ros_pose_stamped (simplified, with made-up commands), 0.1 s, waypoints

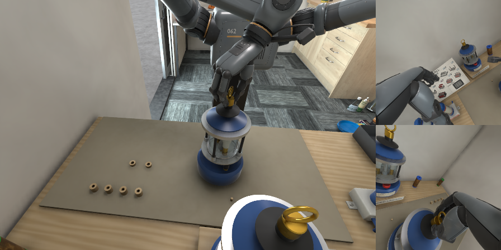R 547 -105 301, 1 0 -100, 48 -88 0, 16, tips 17 31 122, 25 64 124, 6 62 123, -14 43 56. L 539 198 501, -1 0 -100, -100 0 1, 96, tips 17 13 122, 29 -106 123, 6 -107 125, -18 -107 121. Base. Camera 952 -176 562, -75 -7 -66, -8 100 -2
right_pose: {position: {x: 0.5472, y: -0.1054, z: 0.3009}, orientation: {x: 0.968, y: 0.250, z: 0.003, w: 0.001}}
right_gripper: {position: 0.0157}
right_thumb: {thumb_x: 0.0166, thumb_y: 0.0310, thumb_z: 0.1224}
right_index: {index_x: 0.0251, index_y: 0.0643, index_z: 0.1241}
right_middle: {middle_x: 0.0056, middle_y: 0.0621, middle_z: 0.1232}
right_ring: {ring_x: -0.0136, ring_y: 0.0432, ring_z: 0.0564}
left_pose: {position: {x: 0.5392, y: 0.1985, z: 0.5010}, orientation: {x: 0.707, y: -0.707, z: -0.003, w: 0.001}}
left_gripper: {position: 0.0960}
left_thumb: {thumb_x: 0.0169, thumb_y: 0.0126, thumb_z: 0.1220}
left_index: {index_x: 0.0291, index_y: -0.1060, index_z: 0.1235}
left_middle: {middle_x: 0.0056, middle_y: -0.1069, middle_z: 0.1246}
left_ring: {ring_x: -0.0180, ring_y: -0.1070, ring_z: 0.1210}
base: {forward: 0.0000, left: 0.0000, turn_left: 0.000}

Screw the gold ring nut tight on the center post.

right_pose: {position: {x: 0.5490, y: -0.1033, z: 0.3009}, orientation: {x: 0.967, y: 0.254, z: 0.000, w: 0.003}}
right_gripper: {position: 0.0016}
right_thumb: {thumb_x: 0.0191, thumb_y: 0.0410, thumb_z: 0.1194}
right_index: {index_x: 0.0246, index_y: 0.0582, index_z: 0.1224}
right_middle: {middle_x: 0.0056, middle_y: 0.0587, middle_z: 0.1217}
right_ring: {ring_x: -0.0135, ring_y: 0.0433, ring_z: 0.0564}
left_pose: {position: {x: 0.5410, y: 0.1999, z: 0.5002}, orientation: {x: 0.707, y: -0.707, z: 0.000, w: 0.000}}
base: {forward: -0.0001, left: 0.0000, turn_left: 0.000}
